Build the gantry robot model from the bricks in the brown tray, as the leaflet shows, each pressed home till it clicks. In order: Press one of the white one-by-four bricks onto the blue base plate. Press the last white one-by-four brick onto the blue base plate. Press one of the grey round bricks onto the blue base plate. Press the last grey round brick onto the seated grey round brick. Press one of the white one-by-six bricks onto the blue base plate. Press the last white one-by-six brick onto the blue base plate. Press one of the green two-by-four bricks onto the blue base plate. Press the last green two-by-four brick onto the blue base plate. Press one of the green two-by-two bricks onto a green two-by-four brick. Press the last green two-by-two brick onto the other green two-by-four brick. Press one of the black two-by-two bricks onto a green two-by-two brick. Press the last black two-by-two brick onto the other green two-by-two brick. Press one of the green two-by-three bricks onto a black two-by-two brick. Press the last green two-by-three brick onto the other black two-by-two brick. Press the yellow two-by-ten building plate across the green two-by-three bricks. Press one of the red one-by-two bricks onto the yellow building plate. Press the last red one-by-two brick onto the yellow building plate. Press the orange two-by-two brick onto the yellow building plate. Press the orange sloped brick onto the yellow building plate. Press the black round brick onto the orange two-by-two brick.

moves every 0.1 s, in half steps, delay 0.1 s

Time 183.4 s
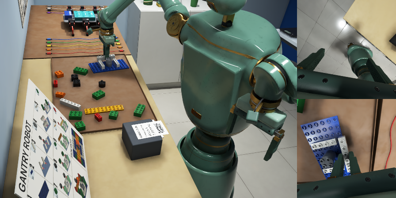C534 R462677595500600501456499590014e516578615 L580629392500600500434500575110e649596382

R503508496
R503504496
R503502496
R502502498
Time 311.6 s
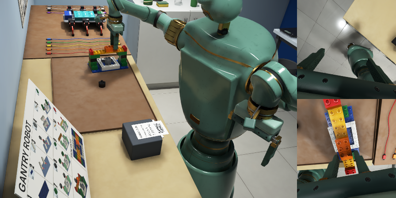C534 R472654587500600501455499590039e527625625 L580634392501600500434501575110e649600382

R491484439500482500509
R486508410500474498500
R484528391498468500500
R482548381498464500500e416500458
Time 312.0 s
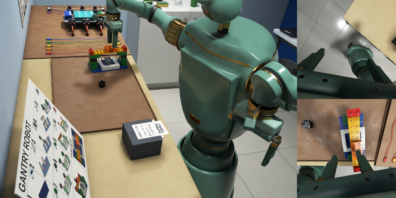C534 R470652574500600501445499583047e518622623 L580634392501600500434501575110e649600382

R482558379498464500500e415490452
R482562381498464502500
R484564391498466502500
R488562414496474501500
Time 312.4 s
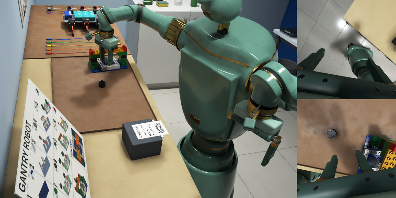C534 R466664549501600502425499566048e498619612 L580634392501600500434501575110e649600382

R490552443496482501500
R495528475
R499508494
hold
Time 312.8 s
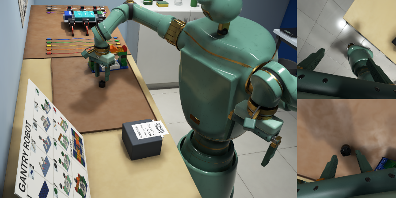C534 R464674536501600501416500555048e489614604 L580634391501600500434501575110e649600382

hold
R500514500500496502500
R502528498500492502500
R502532500e494498497
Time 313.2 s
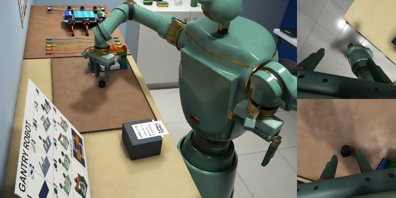C534 R464675536500600500416500554048e489614604 L580634392501600500434501575110e649600382

R500528500e496494497
R500516500
R502508500
R500504500
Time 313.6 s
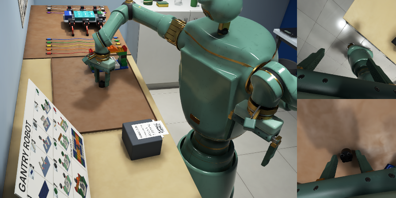C534 R464681535500600500415500552048e488614603 L580634392501600500434501575110e649600382

hold
hold
R502498500500500500460
R502498500500500500460
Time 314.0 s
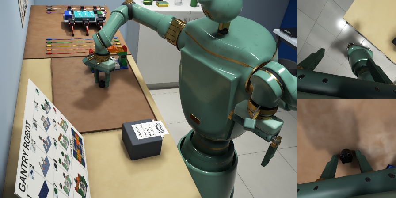C534 R464682535500600500415500552048e488614603 L580634392501600500434501575110e649600382

R500500500500500500469
R500500500
hold
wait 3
R501464525500508500500
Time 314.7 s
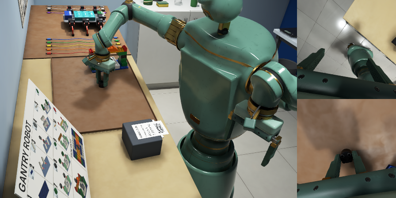C534 R464682535500600500415500552030e488614603 L580634392501600500434501575110e649600382

R503428551500516500500
R503416580498526498500
R504418600500534498500
R503418613502538498500
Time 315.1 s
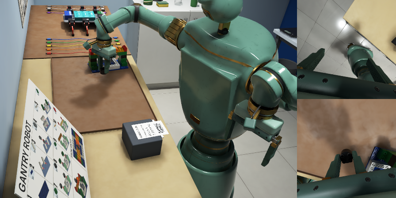C534 R465668548500600499423501564030e497619611 L580634392500600500434500575110e649600382

R503418616504540499500
R503426615505538497500e551500530
R502438608503536496500e552480528 Le502500500
R503462590502530498500e546480525
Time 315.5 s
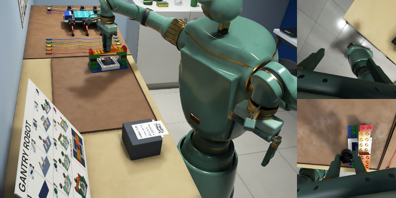C534 R465651572500600499444501583030e511626619 L580634392500600500434500575110e649600382

R502486565502522500500e536490515 Le500496502
R502508535502512500500
R500522510
R500516500
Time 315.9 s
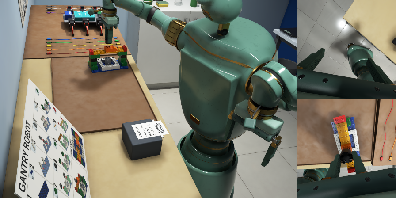C534 R465650583500600500455500589030e519624623 L580634392501600500434501575110e649600383

hold
hold
R500500500
hold
R500506502502500500500
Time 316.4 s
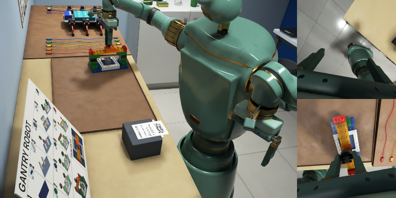C534 R465651583500600500455500589030e519626623 L580634391501600500434501575110e649600383

R502510502
R502510500
R500508500
R500506500
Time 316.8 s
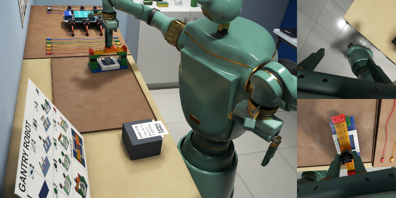C534 R465653583500600501455499589030e519626623 L580634392501600500434501575110e649600383

R502506500
R502508502
R500512502
R500520500
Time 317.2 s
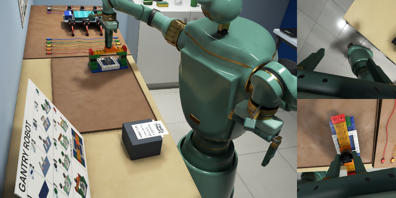C534 R465654583499600501455499589030e520627623 L580634391500600500434500575110e649600383

R500524500
R502522502500500498500
R502518502
R502510502
